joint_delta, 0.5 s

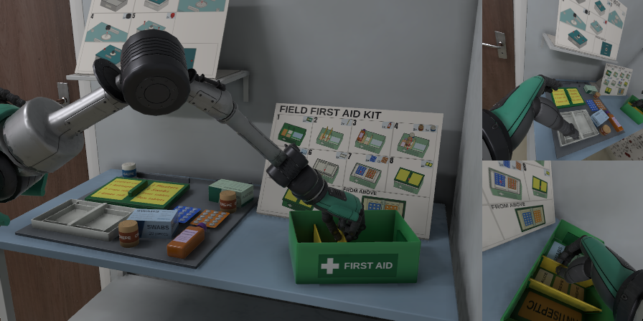R joints 18 125 -57 91 68 -20 108, 355 -766 54, 26 -7 -96, 16 -98 11, 1, tips 15 38 124, 23 54 126, 6 54 125, -10 42 56, -22 42 51. L joints 55 40 -15 133 75 -75 72, 438 34 289, -10 -83 -55, -98 17 -7, 96, tips 15 12 123, 21 -106 124, 4 -106 125, -13 -107 122, -28 -104 102. Torso joints 167. Base. Camera -598 -711 507, 94 16 -29, 16 -99 -1

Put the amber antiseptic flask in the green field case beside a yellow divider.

R500500500500500500500515t500493500i500508500m500508500r500498508l501498505
